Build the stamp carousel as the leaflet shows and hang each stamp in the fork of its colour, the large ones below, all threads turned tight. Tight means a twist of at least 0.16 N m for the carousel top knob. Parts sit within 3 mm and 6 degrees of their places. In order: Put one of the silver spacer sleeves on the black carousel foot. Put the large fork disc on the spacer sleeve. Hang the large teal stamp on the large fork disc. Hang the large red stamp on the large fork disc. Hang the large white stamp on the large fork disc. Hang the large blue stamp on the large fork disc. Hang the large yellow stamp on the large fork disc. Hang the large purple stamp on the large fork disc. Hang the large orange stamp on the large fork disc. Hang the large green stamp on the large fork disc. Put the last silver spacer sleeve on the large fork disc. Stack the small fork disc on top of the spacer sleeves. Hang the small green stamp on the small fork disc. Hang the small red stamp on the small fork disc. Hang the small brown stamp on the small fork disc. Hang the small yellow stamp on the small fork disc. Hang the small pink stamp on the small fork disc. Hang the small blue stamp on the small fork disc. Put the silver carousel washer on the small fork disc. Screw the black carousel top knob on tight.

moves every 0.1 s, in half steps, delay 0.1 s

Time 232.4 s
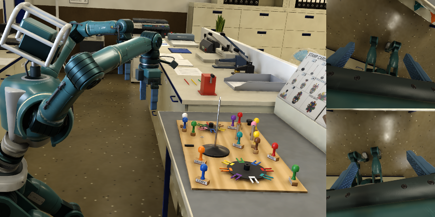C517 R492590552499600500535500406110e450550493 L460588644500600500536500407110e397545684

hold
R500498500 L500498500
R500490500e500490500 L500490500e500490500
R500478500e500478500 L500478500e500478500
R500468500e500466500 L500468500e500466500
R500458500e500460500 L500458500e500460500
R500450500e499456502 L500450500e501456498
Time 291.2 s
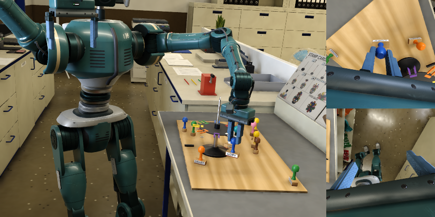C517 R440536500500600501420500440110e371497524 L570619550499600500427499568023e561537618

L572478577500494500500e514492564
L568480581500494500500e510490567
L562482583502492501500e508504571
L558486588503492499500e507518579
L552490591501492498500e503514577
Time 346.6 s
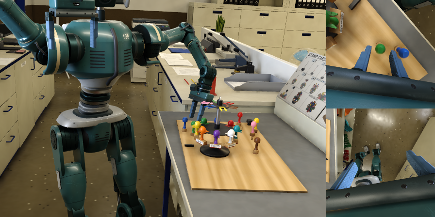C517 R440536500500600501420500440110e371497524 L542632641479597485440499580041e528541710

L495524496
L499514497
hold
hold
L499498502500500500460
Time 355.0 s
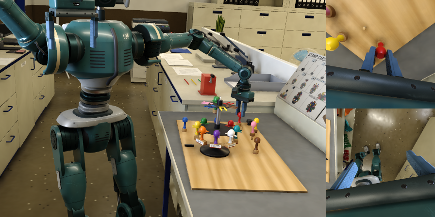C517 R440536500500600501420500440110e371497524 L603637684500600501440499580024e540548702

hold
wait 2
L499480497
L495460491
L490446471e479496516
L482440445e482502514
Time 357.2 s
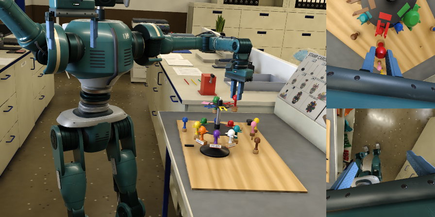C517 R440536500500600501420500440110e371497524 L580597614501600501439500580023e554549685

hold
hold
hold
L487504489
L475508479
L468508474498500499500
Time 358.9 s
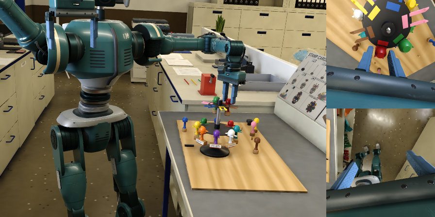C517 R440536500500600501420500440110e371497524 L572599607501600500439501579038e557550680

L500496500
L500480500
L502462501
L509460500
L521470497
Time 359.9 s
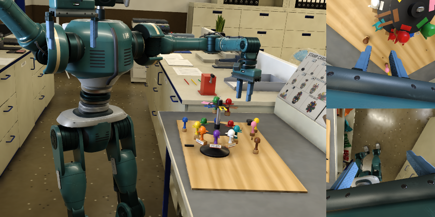C517 R440536500500600501420500440110e371497524 L588596604500600500439500579040e560549674

L557596487
L549600490
L544594492
L537574496
L528552498
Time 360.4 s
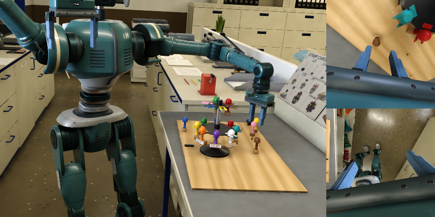C517 R440536500500600501420500440110e371497524 L602620601500600501439499579040e563555664

L514528498
L504510500500500500500
hold
hold
L499518497
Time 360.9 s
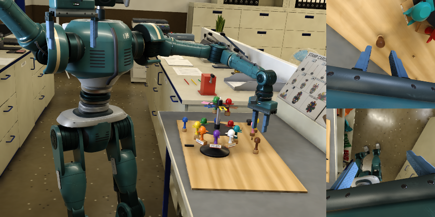C517 R440536500500600501420500440110e371497524 L605625600500600501439499579040e564557661

L498536499
L498548499
L500546500e503504488
L500536500e503502490
L502524501e500506496
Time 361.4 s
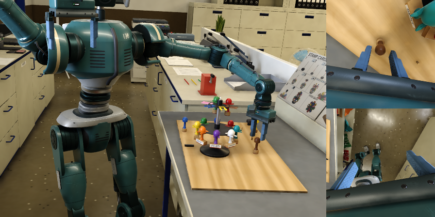C517 R440536500500600501420500440110e371497524 L604635600500600501439499579040e564559659

L500514500
hold
hold
L500500500500500500460
hold
hold
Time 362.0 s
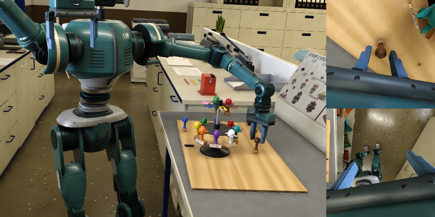C517 R440536500500600501420500440110e371497524 L604637600500600501439499579040e564560658

hold
hold
hold
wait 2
L498480499
L496456498
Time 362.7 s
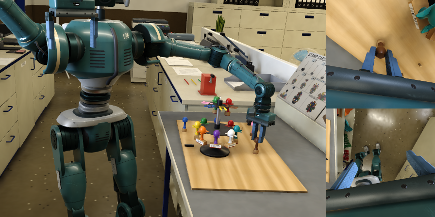C517 R440536500500600501420500440110e371497524 L604637600500600501439499579023e564560658

L489434495
L480422491
L468416483
L458416476
L451418472
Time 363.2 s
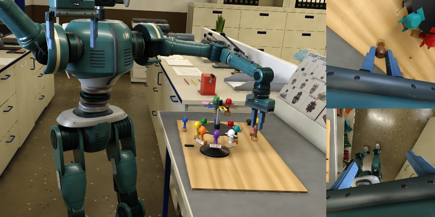C517 R440536500500600501420500440110e371497524 L601623599500600500439500579023e564555662

L447422472
L443428475
L446436479
L455452483
L468468489
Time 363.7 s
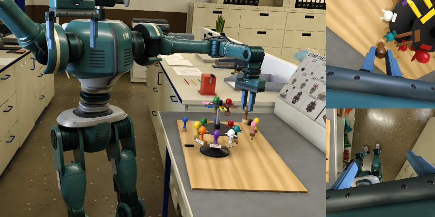C517 R440536500500600501420500440110e371497524 L586600592501600500439500579023e564551663

L483484494
L495494497
hold
hold
L486504507
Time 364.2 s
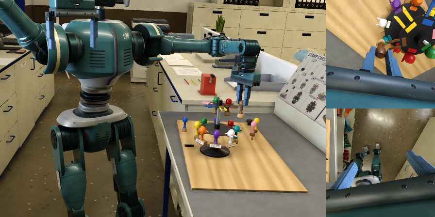C517 R440536500500600501420500440110e371497524 L582596590500600501439500579023e564550662

L471508510
L464508514
L467506513
L475510510
L484512506
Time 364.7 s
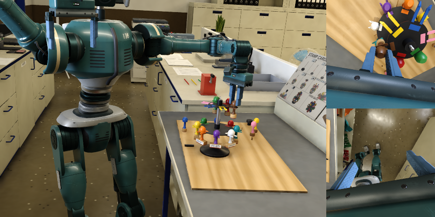C517 R440536500500600501420500440110e371497524 L575597593501600500439500579023e563550666

L492508503
hold
hold
L500500500500502500517
hold
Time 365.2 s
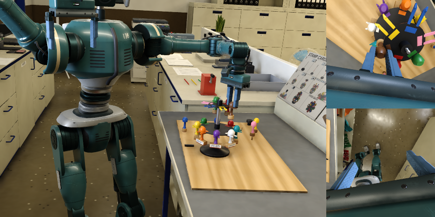C517 R440536500500600501420500440110e371497524 L573599594500600501439500579025e562551667

hold
hold
L500498500
L500480500e502490501
L502462501e502486501
L504458506e496488503
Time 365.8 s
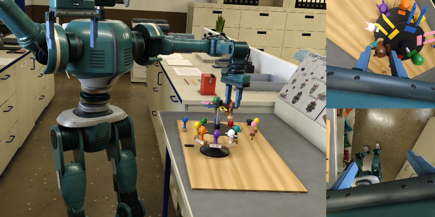C517 R440536500500600501420500440110e371497524 L573598594500600501440500580040e563550667

L509466518
L524472543
L538478565
L546494580
L551510584
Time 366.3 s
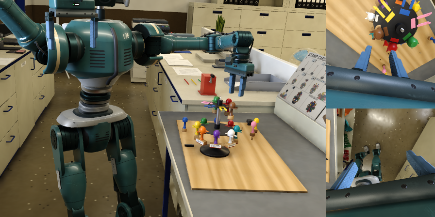C517 R440536500500600501420500440110e371497524 L578588602500600501440500580040e560548673

L553528583
L552542580
L550554577
L549558574
L547560573
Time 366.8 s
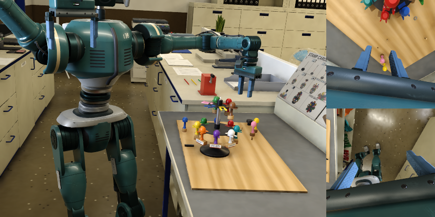C517 R440536500500600501420500440110e371497524 L592596623500600501440499580040e553549686

L547560573
L547558573
L547556573
L548554576
L550550577
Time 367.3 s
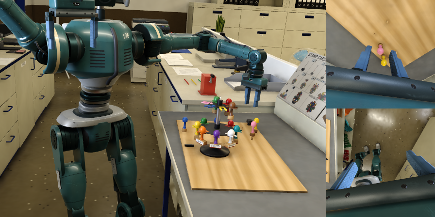C517 R440536500500600501420500440110e371497524 L605612643500600501440499580040e550548691

L548546576
L543542572
L534532558
L525520541
L514510522
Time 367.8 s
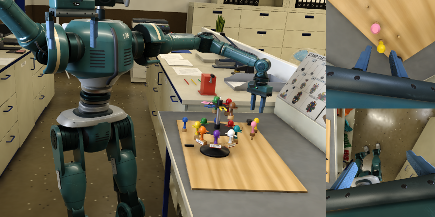C517 R440536500500600501420500440110e371497524 L617624661499600501440499580040e551549690

hold
hold
hold
L501516498500498500500
L501534498
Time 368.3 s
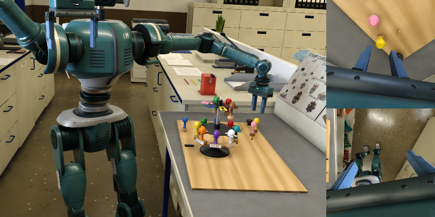C517 R440536500500600501420500440110e371497524 L619625664500600501440499580040e552550689

L498546499500500500500
L500544500
L500536500
L500526500
L500514500
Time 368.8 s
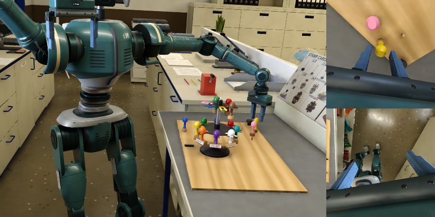C517 R440536500500600501420500440110e371497524 L619636664499600501440499580040e554552686

hold
hold
L500500500500500500460
hold
hold
hold
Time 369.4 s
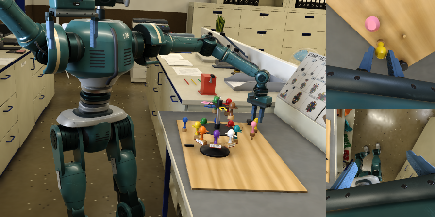C517 R440536500500600501420500440110e371497524 L619637664500600501440499580030e554552685

hold
hold
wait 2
L500474500
L502448496
L507424486
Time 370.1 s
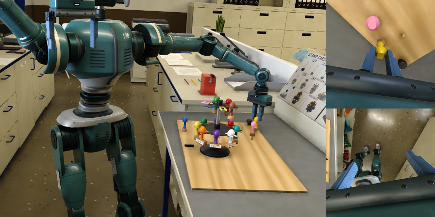C517 R440536500500600501420500440110e371497524 L619633664500600501440499580023e554552686

L508414469
L504414444
L496422425
L487436412
L480446404
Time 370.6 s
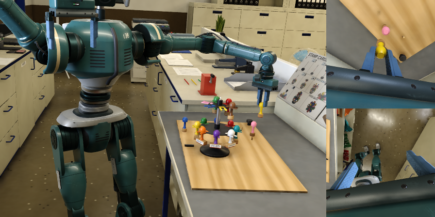C517 R440536500500600501420500440110e371497524 L619612650500600501440500580023e553550686

L472456400
L467462398
L464468399
L460472399
L455476399
